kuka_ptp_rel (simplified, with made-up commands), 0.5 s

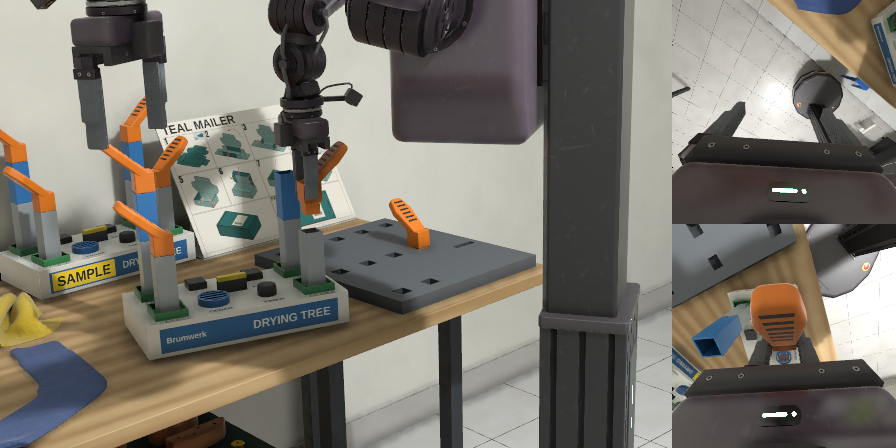R joints 108 46 -118 127 -71 2 124, 366 -167 230, 0 0 -100, -69 72 0, 34. L joints 14 135 -5 126 -70 42 126, 335 388 433, 0 0 -100, 0 -100 0, 110. Torso joints 827. Base. Camera -279 1340 616, 36 -90 -26, -93 -36 -4

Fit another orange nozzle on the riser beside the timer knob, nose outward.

R: PTP_REL {A1 -3.26, A2 -0.78, A3 -1.37, A4 -1.69, A5 2.02, A6 -3.30, A7 -1.13}
R: GRIP(0.1)
